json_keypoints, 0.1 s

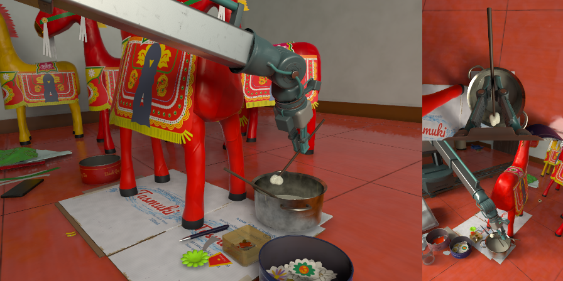R 1153 -76 184, 50 19 -84, 17 -98 -12, 5. Base. Camera 574 -551 374, 54 81 -23, 83 -56 -4
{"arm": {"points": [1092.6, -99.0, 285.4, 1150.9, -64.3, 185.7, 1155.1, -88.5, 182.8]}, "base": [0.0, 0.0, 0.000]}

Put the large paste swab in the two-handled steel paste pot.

{"arm": {"points": [1092.7, -99.0, 257.5, 1151.3, -66.6, 157.4, 1154.7, -86.2, 155.0]}, "base": [0.0, 0.1, 0.000]}
